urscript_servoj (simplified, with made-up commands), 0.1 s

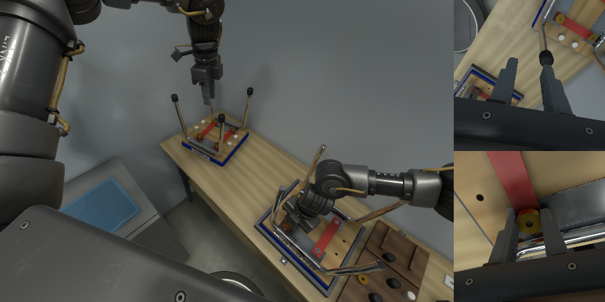R joints 76 20 -111 105 -63 -18 27, 416 -122 73, -1 8 -100, -57 -82 -6, 27. L joints 122 21 -126 81 -72 34 -125, 601 249 410, 0 -1 -100, 100 -2 0, 29. Torso joints 822. Base. Camera 124 25 754, 61 21 -76, 32 -95 0
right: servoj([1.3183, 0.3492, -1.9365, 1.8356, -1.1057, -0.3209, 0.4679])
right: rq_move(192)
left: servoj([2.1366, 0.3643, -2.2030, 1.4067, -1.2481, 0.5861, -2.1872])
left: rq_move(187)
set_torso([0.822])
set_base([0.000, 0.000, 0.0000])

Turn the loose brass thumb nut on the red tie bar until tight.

right: servoj([1.2736, 0.3632, -1.8633, 1.8269, -1.1635, -0.3413, 0.9902])
right: rq_move(205)
left: servoj([2.1367, 0.3650, -2.2035, 1.4063, -1.2480, 0.5863, -2.1881])
set_base([0.000, 0.000, 0.0002])
